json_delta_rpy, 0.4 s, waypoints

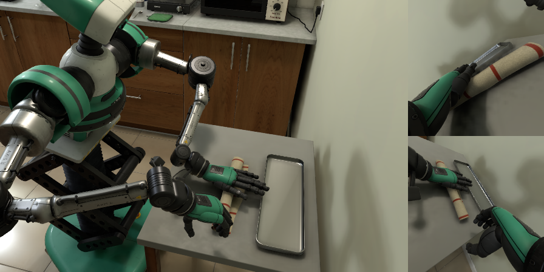R 524 -299 855, 0 2 -100, 79 61 1, 52, tips 15 13 124, 21 80 126, 4 80 125, -13 80 122, -28 83 110. L 571 -95 754, 47 -3 -88, -88 -4 -46, 30, tips 55 -103 76, 27 -143 97, 4 -153 102, -17 -141 102, -40 -123 85. Base. Camera 641 -802 1505, -20 79 -59, 96 27 3

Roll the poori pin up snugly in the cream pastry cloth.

{"right": {"position": {"x": 1.0, "y": 0.1, "z": -1.2}, "rotation": {"roll": 0.0, "pitch": 0.1, "yaw": 0.0}, "thumb": {"thumb_x": 0.0, "thumb_y": -0.1, "thumb_z": 0.0}, "index": {"index_x": 0.0, "index_y": 0.1, "index_z": 0.0}, "ring": {"ring_x": 0.0, "ring_y": 0.2, "ring_z": 0.0}, "little": {"little_x": 0.1, "little_y": -0.3, "little_z": -0.1}}, "left": {"position": {"x": 57.4, "y": 3.6, "z": -5.4}, "rotation": {"roll": 0.5, "pitch": -1.3, "yaw": 0.0}, "grip": 0.32, "thumb": {"thumb_x": 0.0, "thumb_y": 0.0, "thumb_z": 0.2}, "index": {"index_x": 0.0, "index_y": 0.7, "index_z": 0.7}, "middle": {"middle_x": -0.2, "middle_y": 0.8, "middle_z": 0.7}, "ring": {"ring_x": -0.3, "ring_y": -3.8, "ring_z": -4.8}, "little": {"little_x": 0.0, "little_y": -0.2, "little_z": -0.3}}, "base": {"forward": -0.1, "left": 0.2, "turn_left": 0.0}}
